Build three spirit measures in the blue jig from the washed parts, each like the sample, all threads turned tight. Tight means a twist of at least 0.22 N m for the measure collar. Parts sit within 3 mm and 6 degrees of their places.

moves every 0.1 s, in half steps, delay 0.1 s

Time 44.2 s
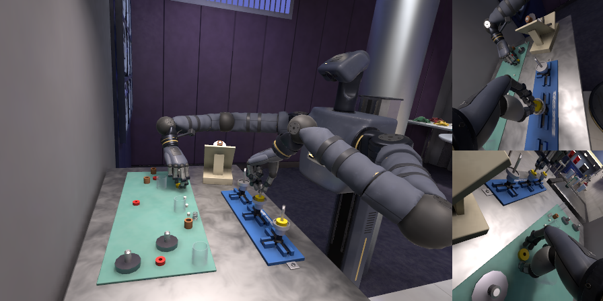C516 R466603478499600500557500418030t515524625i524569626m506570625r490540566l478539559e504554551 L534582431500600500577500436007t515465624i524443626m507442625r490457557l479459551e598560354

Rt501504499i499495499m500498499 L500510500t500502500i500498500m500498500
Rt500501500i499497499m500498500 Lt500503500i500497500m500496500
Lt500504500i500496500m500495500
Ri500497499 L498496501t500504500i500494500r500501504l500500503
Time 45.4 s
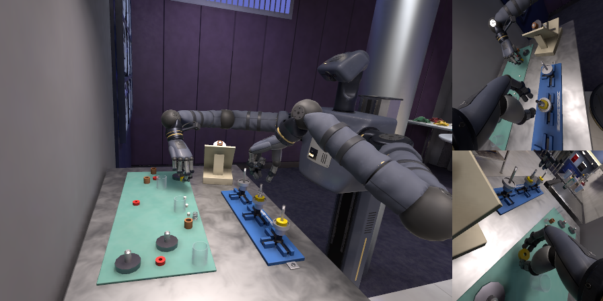C516 R474592476499600500552501415023t515527625i524565625m506565625r490540566l478539559e506548559 L535568425500600500578500438021t514471625i523435626m507436625r490459564l478461559e601553352

R589450476499516498500e512476539 L514470404500486500500
R590454475499518498500e511470529 L514474400500486500500
R591458477499518498500t501503500i500499500 L515480399499484498500e567492491
R591458477499518498500 L515482402499484498500e567484494
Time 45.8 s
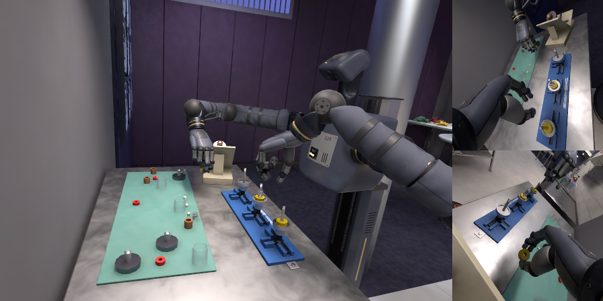C516 R491582472499600500542500409023t515527624i524565625m506565625r490540566l478539559e508544564 L538563406500600500584501446021t514471625i523435626m507436625r490459565l478461559e614552350

R594462477499518498500t501504500 L514486412498486501500e560488498
R594470477500518500500t501504499 L511494425498488501500
R582474478500516500500 L505502447500492500500
R570484480499514498500 L503508470499496498500
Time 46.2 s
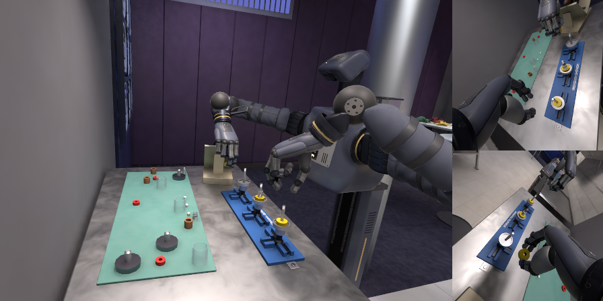C516 R514573466498600500528500404023t515528624i524566626m506565626r490540566l478539559e509534566 L541560385499600500590501456021t514471625i523435626m507436625r490459565l478461559e628549349

R548496487499510498500t500503499 L502506487
R529502494499506498500
R513502499
hold
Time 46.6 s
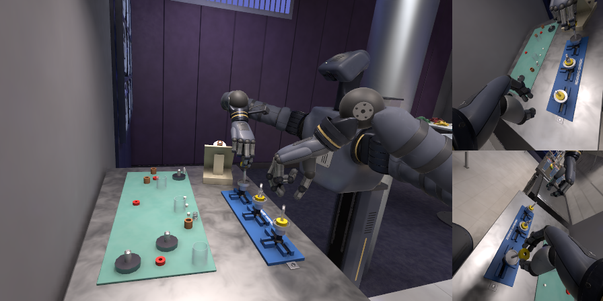C516 R524572463499600500522500402023t515528624i524566626m506566626r490540566l478539559e509532565 L541561382500600500590500457021t514471625i523435626m507436625r490459565l478461559e629549349

Ri499497499 L500500500
hold
R500500500
Rt500504500m501500499
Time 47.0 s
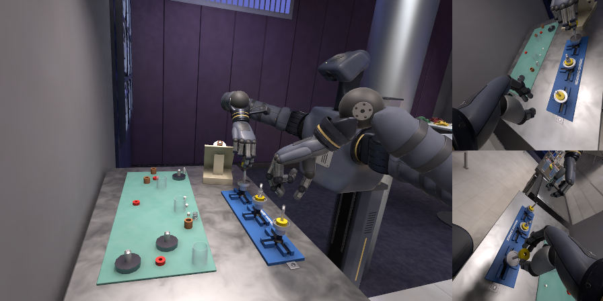C516 R524572463499600499521499402023t515528624i523565625m506566626r490540566l478539559e509533565 L541561382500600500590500457021t514471625i523435626m507436625r490459565l478461559e629549349

hold
hold
Ri500497499m500499500
R500500500t501504499
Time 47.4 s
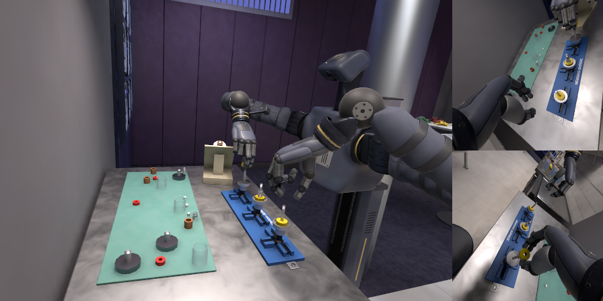C516 R524572463499600499521499402023t514528625i523566625m507566625r490540566l478539559e509533565 L541561382500600499590500457021t514471625i523435626m507436625r490459565l478461559e629549349

R500504500
R502512499
R502516499
R500514500
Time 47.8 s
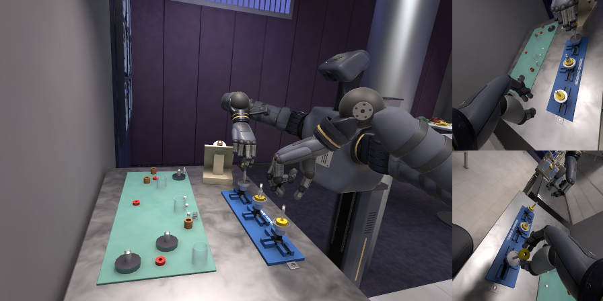C516 R524574463499600499521500402022t515528624i524565625m507566625r490540566l478539559e509534565 L541561382500600499590500457021t514471625i523435626m507436625r490459565l478461559e629549349

R500510500t502504499m499499500
hold
hold
Rm500499500
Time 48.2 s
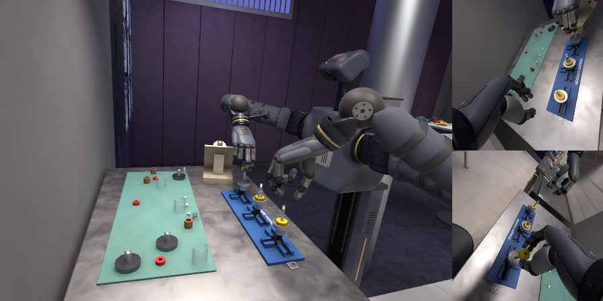C516 R524576463500600499521499402022t515528624i524566625m506565625r490540566l478539559e509534565 L541561382500600499590500457021t514471625i523435626m507436625r490459565l478461559e629549349

hold
R500506500 L491504505501496502500t501502500i500498500m500498500
R500518500 L479510515501490502500
R500532500t500504500 L462520530500484500500
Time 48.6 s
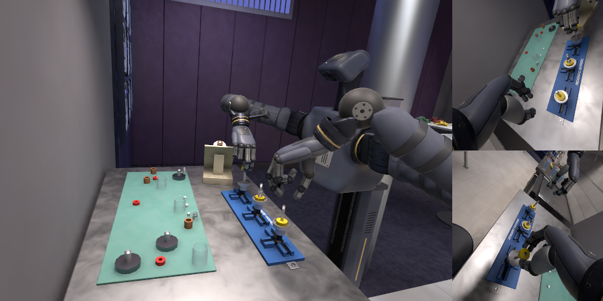C516 R524577463499600499521499402022t516528624i524566625m506565625r490540566l478539559e509535565 L540562383499600500591501459022t515472625i523434626m507435625r490459565l478461559e627550349

R498542501 L445530543499478498500t500501500
R498538501t500498500i500502500m501505500 L431538552500472500500
R500528500t500497499i500503500m501506500 L425540558501468502500
R502516499t500497499i500504500 L423542562500468500500
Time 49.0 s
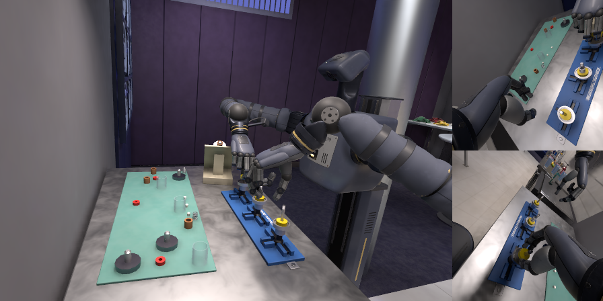C516 R524584463500600499521500402023t515528625i524566625m506566625r490540566l478539559e508538565 L529568391500600500597500474025t515473625i523433626m507434625r490459565l478461559e616552350

Rt500497500m500502500 L422544560498468501500
L422546560498466501500e402514532
L422546560500466500500e405512537
R498490501t500499500e502490499 L422546560501466502500
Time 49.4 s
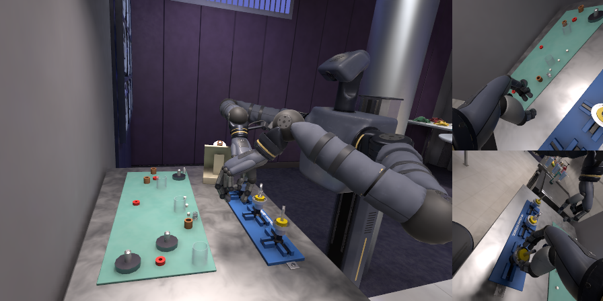C516 R524586463499600499521500402031t515524624i524570625m507571625r490540566l478539559e508540565 L511578404500600500600500499025t515473625i523433626m507434625r490459565l478461559e594556355

R498472501m500499500 L422546560499468503500
R501450502 L429546556498470501500
R503428501 L438544548498472501500
R498410501t500502500m500499500 L454536535498480501500
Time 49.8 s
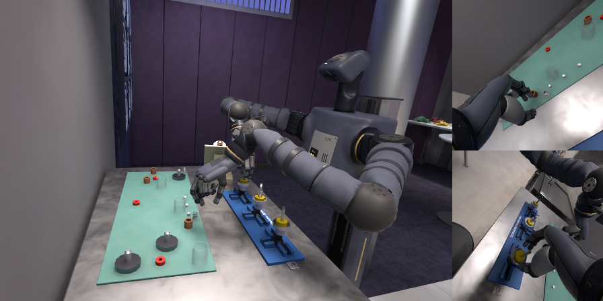C516 R524580463499600499521499402032t515523624i524570625m507570625r490540566l478539559e509536565 L494588418500600500597500523025t515473625i523433626m507434625r490459565l478461559e574560367

R494400506502498499500t500506499i500497500m499497499r500500499l500500499e508456498 L473528521500488500500
R487398513502496499500t500501500i499500500m500499500r500500501l501500500e510458501 L486518508500494500500
R476402522500494500500t500504499i500498499m500497499r500500499l501500499e510470505
R461414536500490500500t500500501i500498500m500499500r500500501l500500501e509482511
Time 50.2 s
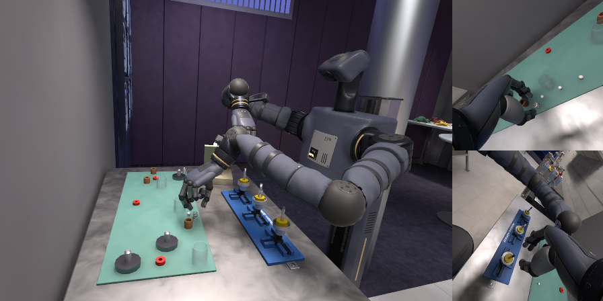C516 R522559465500600500523500403026t515527624i524568625m506568625r490540565l479539559e510528565 L487594423500600500594500533025t515473625i523433626m507434625r490459565l478461559e566562374

R446428550500486500500t500502500i500498500r499500500l499500500e508490514
R435446559500484500500t500506499i500497500m500498500r500500497l500500498
R428466563502482499500t500499500i500500501m500500501r500500501l501500500
R423486566503480501500r500500501l501500501
